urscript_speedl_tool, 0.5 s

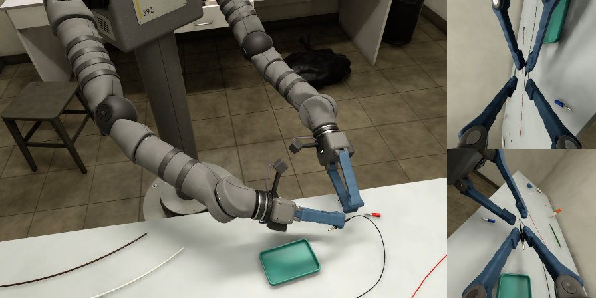R 198 666 415, 94 34 -3, 24 -70 -67, 7. L 239 656 447, 16 32 -94, -8 95 31, 21. Camera 740, -6 71 70, 100 8 0

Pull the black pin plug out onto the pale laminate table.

speedl(in_tool([0.001, 0.000, 0.000, 0.00, 0.00, 0.00]), a=5) # right
rq_move(244) # right
speedl(in_tool([0.009, 0.011, 0.031, 0.00, 0.00, 0.00]), a=5) # left
rq_move(222) # left
